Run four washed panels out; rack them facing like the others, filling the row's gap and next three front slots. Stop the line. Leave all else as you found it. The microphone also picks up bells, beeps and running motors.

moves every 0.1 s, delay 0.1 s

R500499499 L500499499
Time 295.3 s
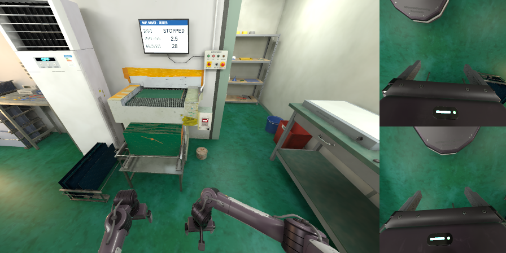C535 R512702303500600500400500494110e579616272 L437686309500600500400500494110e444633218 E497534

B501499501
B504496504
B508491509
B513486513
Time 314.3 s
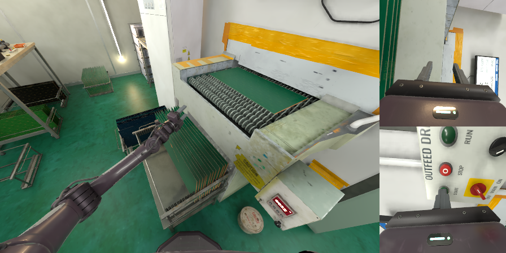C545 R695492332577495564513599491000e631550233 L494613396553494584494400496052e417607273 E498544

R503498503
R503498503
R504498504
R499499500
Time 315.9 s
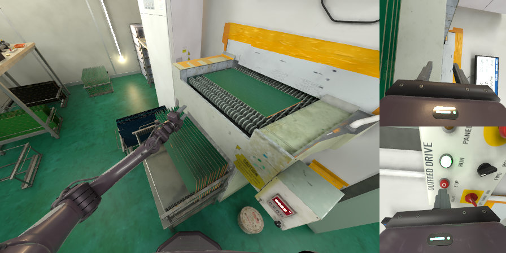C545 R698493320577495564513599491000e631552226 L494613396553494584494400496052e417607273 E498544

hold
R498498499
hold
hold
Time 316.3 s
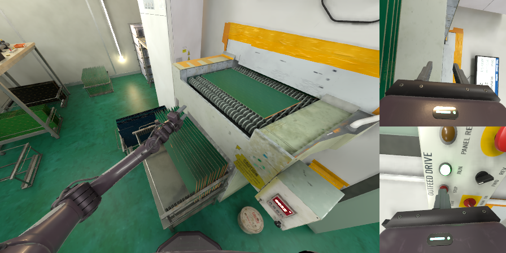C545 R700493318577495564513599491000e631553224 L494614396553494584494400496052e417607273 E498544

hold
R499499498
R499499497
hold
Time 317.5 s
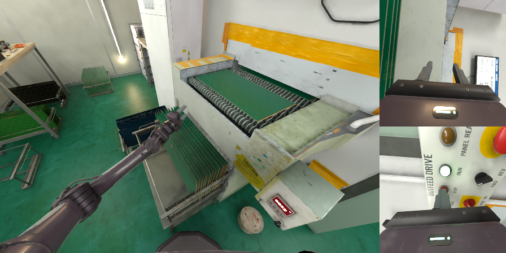C545 R700493318577495564513599491000e631553224 L494613396553494584494400496052e417607273 E498544

hold
hold
hold
hold
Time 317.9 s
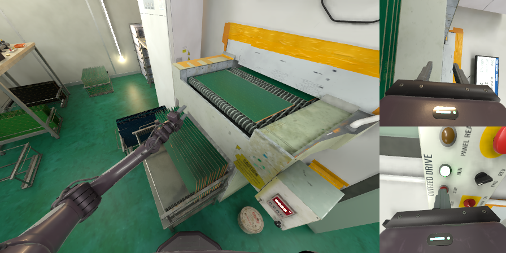C545 R700493318577495564513599491000e631553224 L494613396553494584494400496052e417607273 E498544

hold
hold
hold
hold
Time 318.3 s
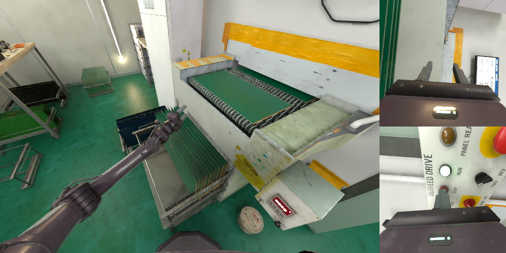C545 R700493318577495564513599491000e631553224 L494613396553494584494400496052e417607273 E498544

hold
hold
hold
hold
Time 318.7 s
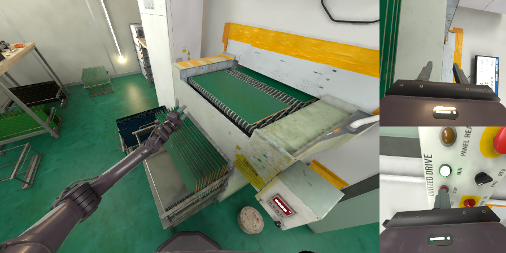C545 R700493318577495564513599491000e631553224 L494613396553494584494400496052e417607273 E498544

hold
hold
hold
hold
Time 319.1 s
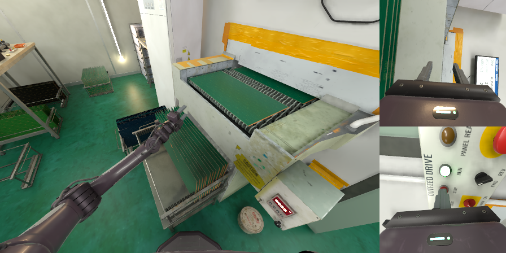C545 R700493318577495564513599491000e631553224 L494613396553494584494400496052e417607273 E498544

hold
hold
hold
hold
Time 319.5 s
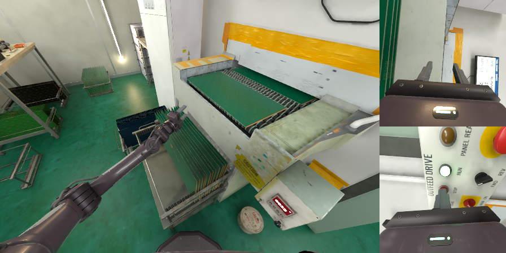C545 R700493318577495564513599491000e631553224 L494613396553494584494400496052e417607273 E498544

hold
hold
hold
hold
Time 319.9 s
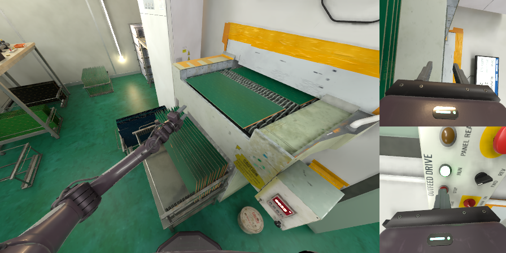C545 R700493318577495564513599491000e631553224 L494613396553494584494400496052e417607273 E498544

hold
hold
hold
hold
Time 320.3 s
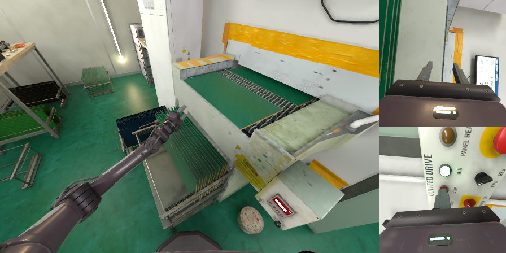C545 R700493318577495564513599491000e631553224 L494613396553494584494400496052e417607273 E498544

hold
hold
hold
hold
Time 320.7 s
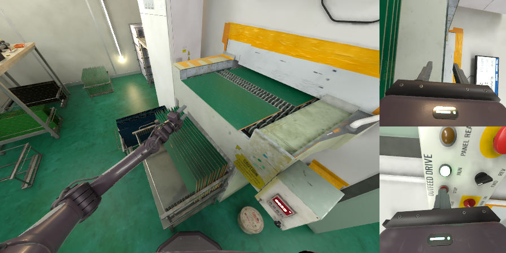C545 R700493318577495564513599491000e631553224 L494613396553494584494400496052e417607273 E498544

hold
hold
hold
hold
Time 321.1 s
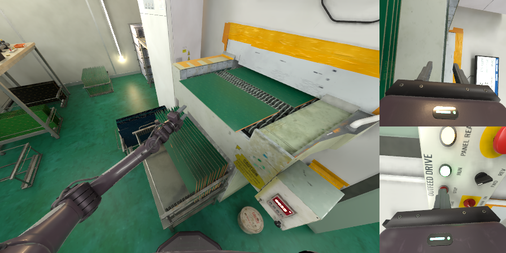C545 R700493318577495564513599491000e631553224 L494613396553494584494400496052e417607273 E498544

hold
hold
hold
hold
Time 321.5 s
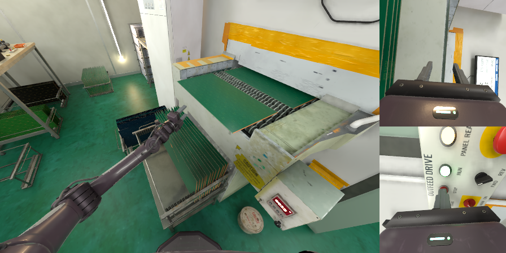C545 R700493318577495564513599491000e631553224 L494613396553494584494400496052e417607273 E498544

hold
hold
hold
hold
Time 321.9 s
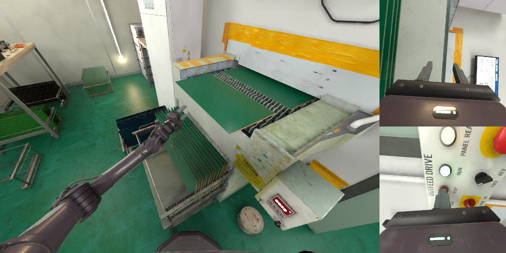C545 R700493318577495564513599491000e631553224 L494613396553494584494400496052e417607273 E498544

hold
R499498499
R500498501
R502498503
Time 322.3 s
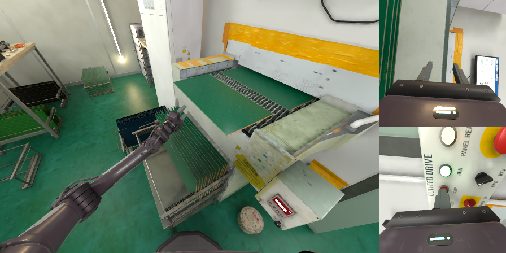C545 R701492318577495564513599491000e631553224 L494613396553494584494400496052e417607273 E498544

R503498504
R502498503
R502498502
R502498501
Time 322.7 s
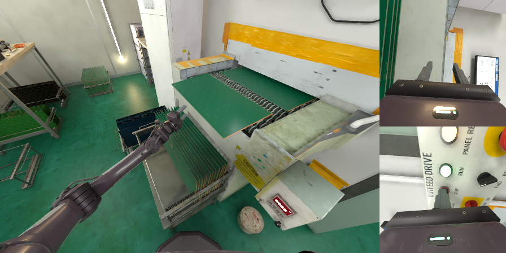C545 R702492320577495564513599491000e631552226 L494613396553494584494400496052e417607273 E498544

R502498502
hold
R496498497
R492499493
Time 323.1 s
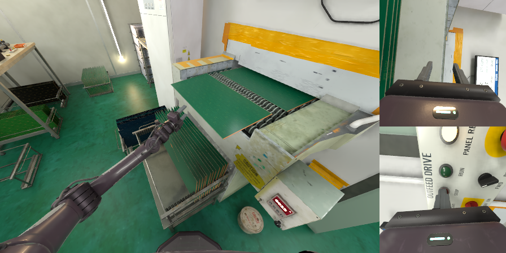C545 R703492320577496564513599491000e631552227 L494613396553494584494400496052e417607273 E498544

R493499493
R496499496
hold
hold
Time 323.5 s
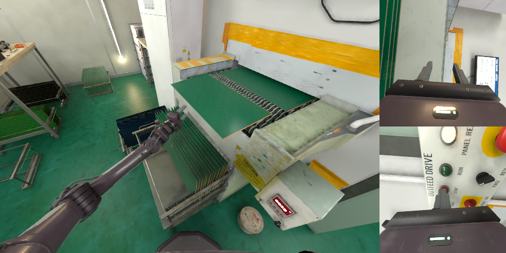C545 R701492319577495564513599491000e631553225 L494613396553494584494400496052e417607273 E498544

hold
hold
hold
R498498499
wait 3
L508496513
L516492527
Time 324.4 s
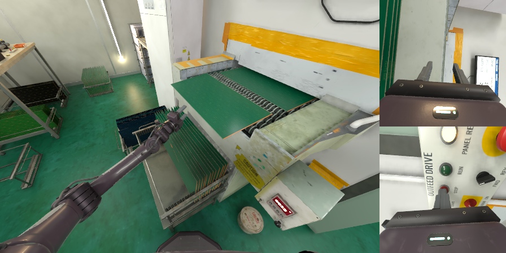C545 R701492319577495564513599491000e631553225 L494613396553494584494400496052e417607273 E498544

L521492531499500500500
L519495530499500501460
R498498498 L516496525500500501460
L512497519500500500460
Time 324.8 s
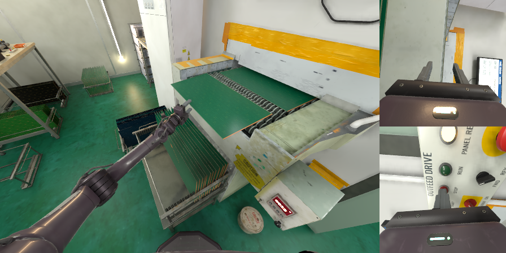C545 R701493319577495564513599491000e630552225 L502611409554495584495400497052e429601283 E498544

L506498510500500500460
L501498503500499500469
hold
hold
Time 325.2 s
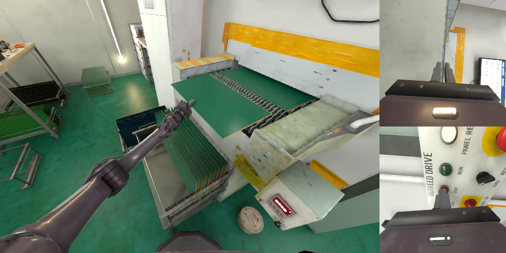C545 R701492319577495564513599491000e630553225 L505611415553495584495400497002e437597287 E498544

L499499498
hold
hold
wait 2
R479500491500499499500 L499497498501500498500
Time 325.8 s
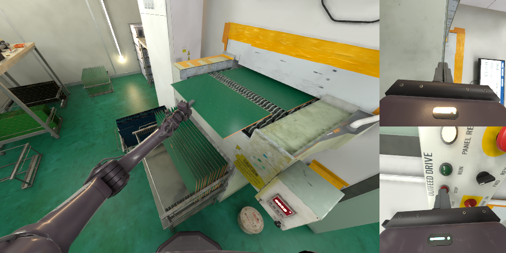C545 R701492319577495564513599491000e630553225 L505611414553494585495400497001e437598287 E498544

R459502487498497497530 L498494498502500496500
R451503499496494495500e498507487 L497488497504500493500
R450504516494492493500e501504498 L496483497506500490500
R450506525493491492500 L496482497507500488500
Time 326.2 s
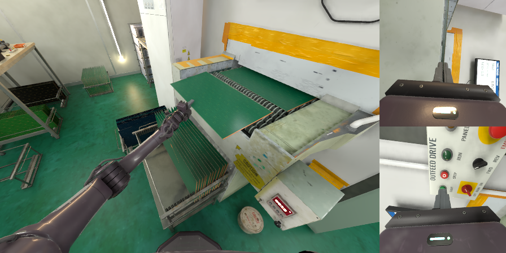C545 R687493317574494567518598489000e630555219 L505610414553491584491401495001e437598287 E498544

R450507526493490492500 L494483495507500487500
R450506525494490493500 L486485485507500485500
R450505524494490492500 L476489474508499484500
R449505523493490492500 L467496466507499485500
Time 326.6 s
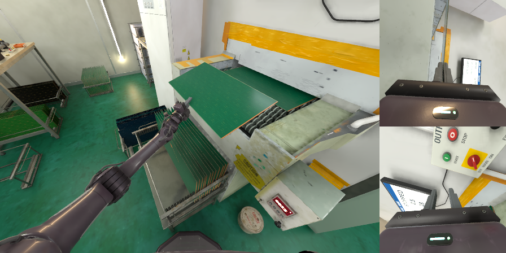C545 R663497330561493579533593482030e630554219 L500604409549473582472405485001e438602284 E498544

R449505524493490492500 L464497461507499486500
R450506524494491492500 L463499460507499486500
R450507525494491492500 L464499460507499486500
R451506524494490493500 L463500460507499486500
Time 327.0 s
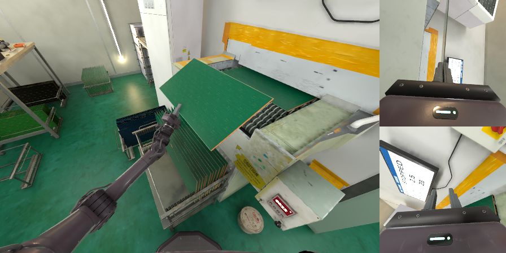C545 R641500342548495587547586479030e631552225 L486604393542457580456413477001e428613269 E498544

R451506524493490493500 L463501460507499486500
R450506523493490492500 L463501460507499486500
R449507523494490492500 L463501460507499485500
R449508523494490492500e495490529 L462502460508499485500
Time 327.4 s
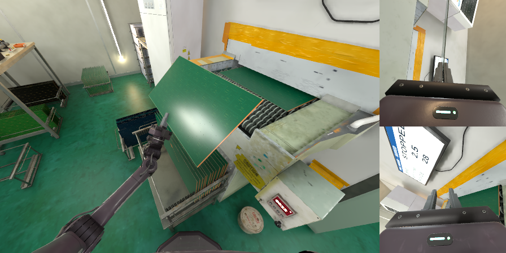C545 R619503353534499594560577479030e631550236 L470606376532443576441426469001e422620254 E498544

R450508522493490492500e494490529 L463503461508499485500
R449507520493489493500 L466504464507499486500
R448510519492488494500 L471503468506499488500
R447511518492487494500 L483501481504499492500
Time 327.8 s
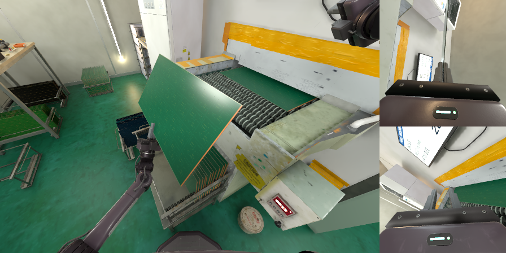C545 R600507362521505598570569481030e628546249 L456608361520432570429440462001e423624240 E498544

R447511516492486494500
R447513515492485495500 L500498500
R447513513492485495500
R447513510492485495500
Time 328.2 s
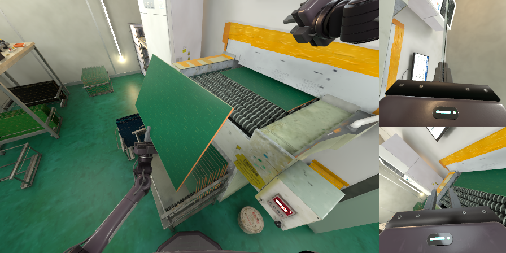C545 R574514371499518598580559490030e623542262 L452609357516429568426445460001e424625236 E498544

R447513508491484496500
R449513506491484497500
R451513505491484498500e483493522
R452514504491484498500e482492521
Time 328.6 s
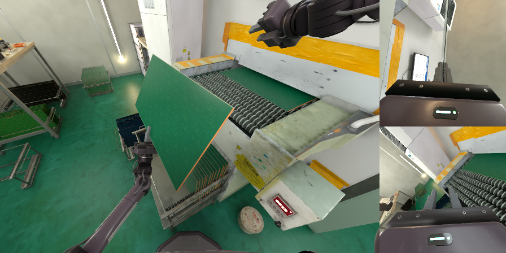C545 R552520375477532592584554502030e617540273 L452609357516429568427445460001e424625236 E498544

R453513503491484497500
R452514502491484497500
R452514503491484498500
R453514503491484498500
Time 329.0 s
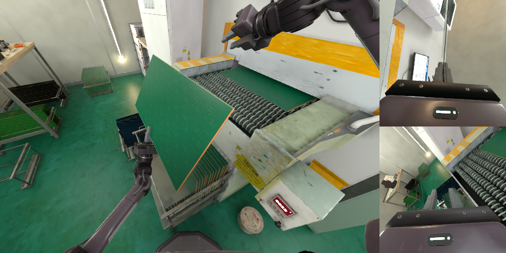C545 R531527378458546578584552515030e608536282 L452609357516429568427445460001e424625236 E498544

R454514502492484498500
R454513502492484498500
R454513502491485497500
R454513501491485497500
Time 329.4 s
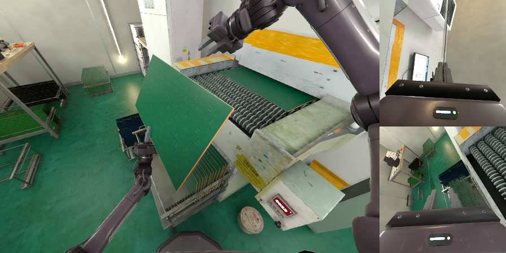C545 R510533380443557559581552528030e595534292 L452609356516429568427445460001e424625236 E498544

R456512501492485498500
R463511501493487498500
R471508500494489499500
R484503499
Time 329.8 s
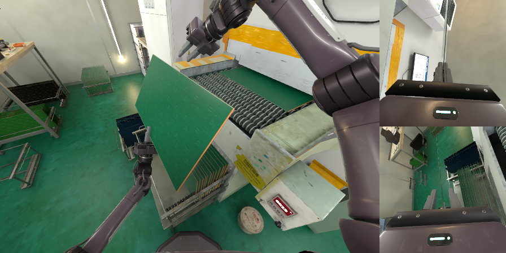C545 R492539381434565538575553539030e576528298 L452609356516429568427445460001e425625235 E498544

R496500498500499500500
hold
R502499498500500500500
hold
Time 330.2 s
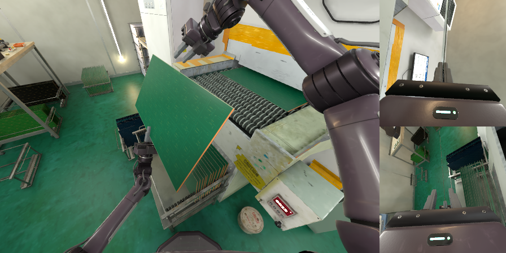C545 R490540381433566535574554540030e570526299 L452609356516429568426445460001e424625235 E498544

hold
hold
hold
R502499498 L501496499
R503500498 L501495499
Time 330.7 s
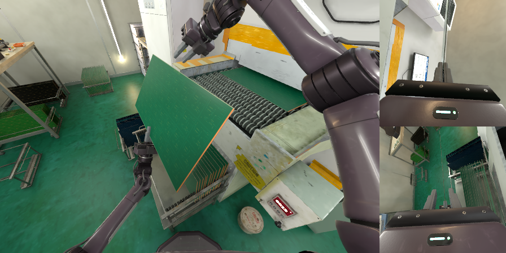C545 R489540381433566535574554540030e570526299 L452609356516429568426445460001e425625235 E498544

R503500498
hold
hold
R496508495500500501500
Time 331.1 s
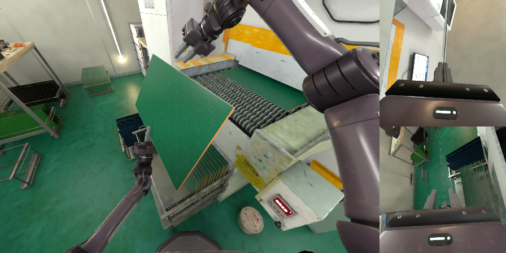C545 R490540381433566535574554540030e570526299 L452608356516429568426445460001e424625235 E498544

R492517492499499501500
R491520491499499501500
R491517492500500501470
R492514492
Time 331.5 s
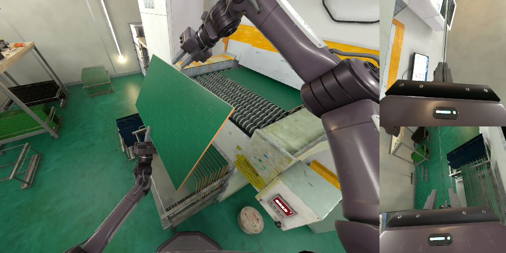C545 R487546379432566533573555540030e573531300 L452609356516429568426445460001e425625235 E498544

R494511493
R497506496
hold
hold
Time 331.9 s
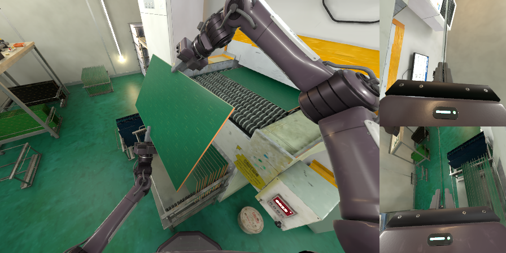C545 R484551377432565534573555540003e575535301 L452609356516429568426445460001e425625235 E498544

hold
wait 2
L500498498500501500529
hold
L501498499501500499500
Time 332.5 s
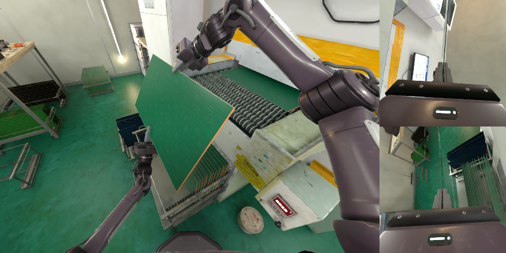C545 R484551377432565534573555540002e575536301 L452609356516429569427445460001e424625235 E498544

L501498499
hold
hold
hold
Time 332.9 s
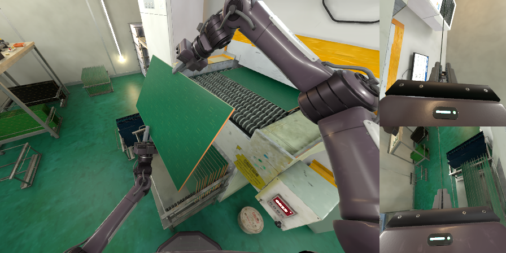C545 R484552377433566534574555540002e575536301 L452608356516429568427445460015e424625235 E498544

hold
L495506495500500500510
L486518490
R499496498500500500500 L476522484499501503500
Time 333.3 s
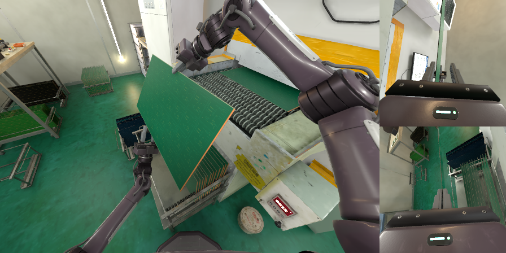C545 R484552377433566534574554541002e574535301 L451609356516428568426446460040e425625235 E498544

R497495498502501498500 L468518480497501507500
R495493499506501494500 L463510478495501511500
R495492502509501490500 L464500479494501514500
R496493504509500489500 L467494481495502515500
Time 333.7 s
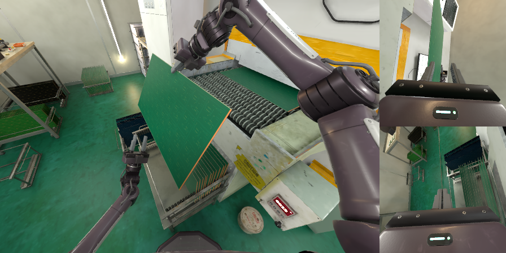C545 R483551378438568539577547542002e573533300 L438617348523434571432437464040e415622227 E498544

R504495509509501487500 L469494482495502514500
R511499514508500486500 L475494485495501512500
R517504518508499486500 L483494489497501509500
R522515520508499487500 L490497493498501506500
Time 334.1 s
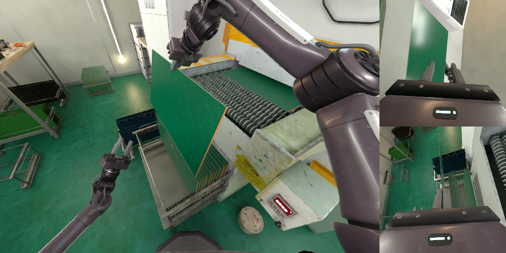C545 R484550382453573549585522547002e566526300 L425615341538446576446421471040e396610218 E498544

R525527521507499489500
R524534518504499492500
R520533511502500496500
R512524504500500498500
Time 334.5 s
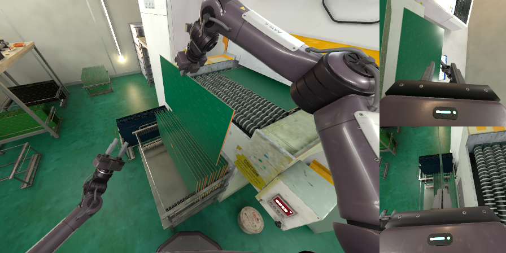C545 R493561392466575557586502550002e566528300 L422615339541450576450418473040e392607216 E498544

R505509499 L500498498
hold
hold
hold
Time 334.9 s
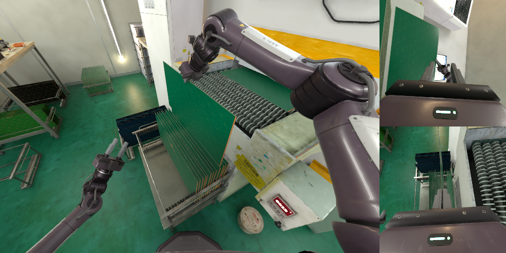C545 R496568394467575557586500551002e568531301 L422615339541450576450418473040e392607216 E498544

hold
hold
R502497498 L502500499
R502497498
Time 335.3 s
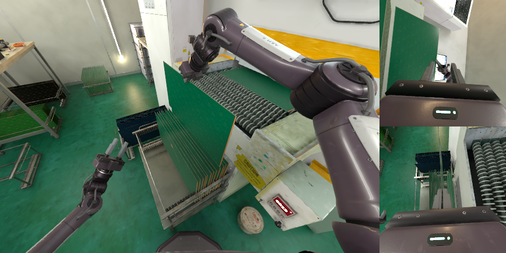C545 R496568394467575557586500550002e568531301 L422615339541450576450418473040e392607216 E498544

hold
hold
R502505498
R502514498501501501500
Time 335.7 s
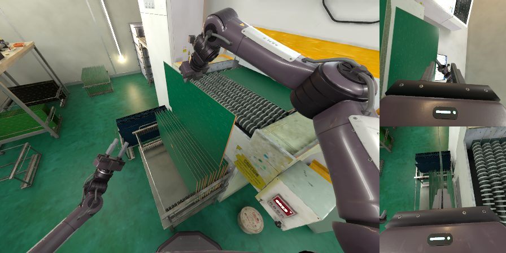C545 R496568394467575557586500550002e568531301 L422615339541450576450418473040e393607217 E498544

R502521499
R502523499
R502529497
R503534495501500500500
